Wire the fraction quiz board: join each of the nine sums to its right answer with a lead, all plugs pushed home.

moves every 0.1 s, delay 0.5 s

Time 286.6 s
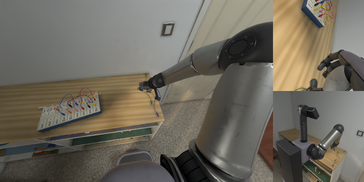C552 R518626341515595527404508525012t514522590i515557592m505536562r492534555e553522285 E492552

R516533487490483503500
R509520491
R504510495498496501500
hold
hold
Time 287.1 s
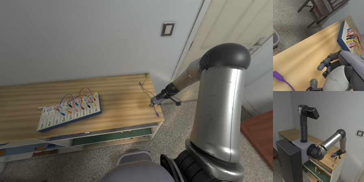C552 R536647326503600506404505472012t514522590i515557592m505536562r492534555e554535296 E492552

hold
hold
hold
hold
R498499500
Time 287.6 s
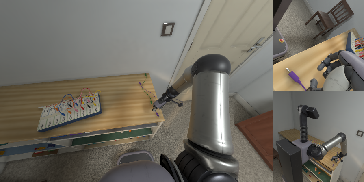C552 R540654323500600500408500462012t514522590i515557592m505536562r492534555e555545301 E492552

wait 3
R501508497500501500500
R503517494500502500500
R505529492500503500500e516522505
R505535492500503500500e518527505
R503533494
R501526496
R500516498
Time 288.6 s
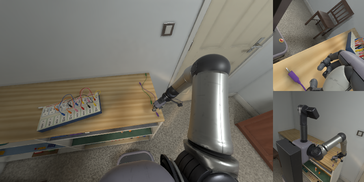C552 R540654323500600500408500462012t514522590i515557592m505536562r492534555e555545302 E492552

R499508499t500504501i500495500
R499504499
Rt500504500i500495500
R500500499i501495500
R500499499t501502500i501495500
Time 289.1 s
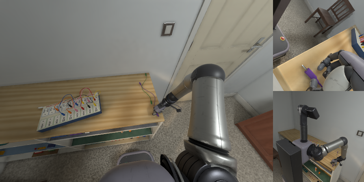C552 R541667321500600500406500465012t514522590i515557592m505536562r492534555e560555304 E492552

Rt500502500i500495500
R499497500t500502500i500495500
R499493500t500501498i500497498
R499489499t501508495i502491494m500500498r500500498
R499490499t502515492i503487490m500500497
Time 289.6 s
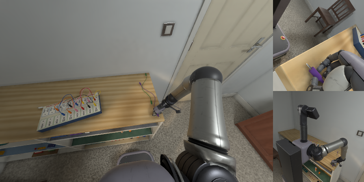C552 R541670321500600500406500465005t514526590i515552592m505536562r492534555e561557305 E492552

Rt502516492i503486491r500500497
Rt502517492i503485491m500500497
Rt502516492r500500498
Ri503484490m500500497r500500498
Rr500500498
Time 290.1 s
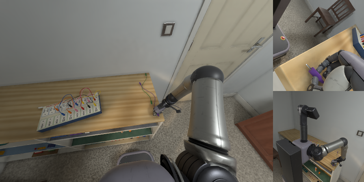C552 R541668321500600500406500465002t514527590i516547591m505536562r492534555e561556304 E492552

R499493499500502500500
R500482500500504500500i503484489m500500498r500500498
R498466502500506498500
R495449505500509496500e488454484
R489435511502511493500m500501498r500501499e477443477
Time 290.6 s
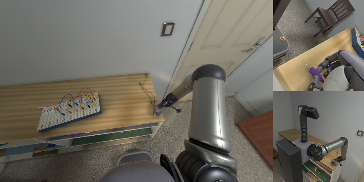C552 R541667321500600500406500465000t514529590i516547592m505536557r492534551e561555304 E492552

R484427517504511491500e467439471
R480424522507510490500e462442466
R477424526509509490500e459448463
R475425529511509491500r500501499e460456462
R473427531513510493500e461464461
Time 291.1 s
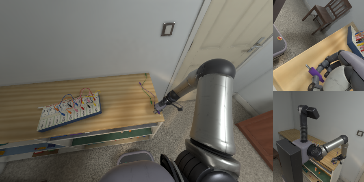C552 R541657321501600500404501471000t514529590i516547592m505536555r492534549e560546300 E492552

R471429534514511495500
R469431536514511497500
R467433539514512499500
R465437543514512502500
R463441546514512505500e476499493
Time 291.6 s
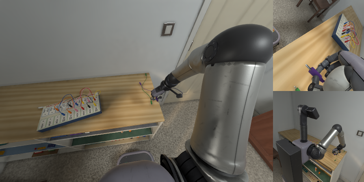C552 R534626331515598509402517486001t514529590i516547592m505537553r492535548e545522287 E492552

R461445550513512507500
R461450551512511508500
R462455549511510510500
R467462543509508510500
R474470533507506510500
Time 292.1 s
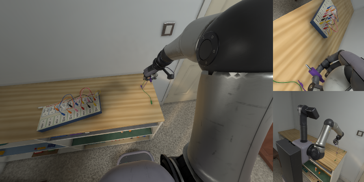C552 R521597348523594525403521507001t514529590i516547592m505537553r492536547e532514274 E492552

R483480522505504507500
R491489511
R496495504502501502500
hold
hold
